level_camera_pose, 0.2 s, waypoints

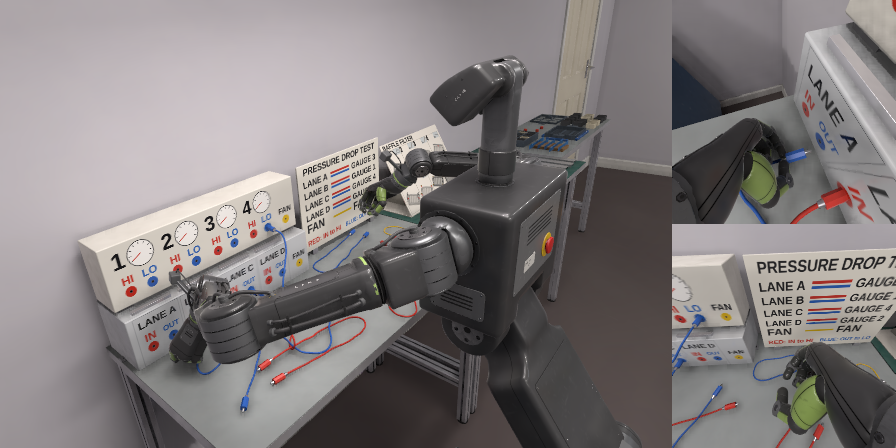R 55 552 1252, -47 81 -35, -49 10 87, 4, tips 18 33 106, 18 61 108, 6 43 74, -10 40 67, -21 39 60. L -397 718 884, -11 80 59, 60 -42 68, 0, tips 17 -38 106, 20 -55 108, 7 -45 62, -10 -43 56, -22 -42 51. Base. Camera 738, -3 42 91, 100 6 0
R514638563453581465451510587004t500500500i500500500m500500500r500500500l500500500 L401680471489580559560458568000t500500500i500500500m500500500r500500500l500500500 B500500500

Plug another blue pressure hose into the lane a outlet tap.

L400680471489580559560458568000t501492496i501509495
